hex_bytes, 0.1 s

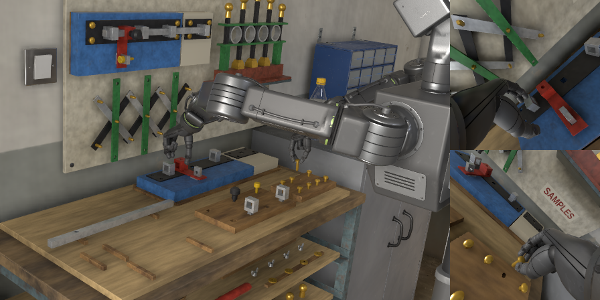R 271 543 1692, -3 100 2, -76 -3 64, 9, tips 13 28 104, 20 50 105, 5 50 105, -8 34 51, -18 33 46. L -85 522 1557, 0 100 1, 75 0 -67, 51, tips 12 -8 105, 20 -72 105, 6 -72 105, -8 -34 56, -18 -33 49. Base. Camera 636, 3 30 95, 100 -9 0

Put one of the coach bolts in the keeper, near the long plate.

83090C800800800800FFF8008008008008008008008008008008008008038007F38069138028008008005CC800800800800800800800800800800800800800800800800800800
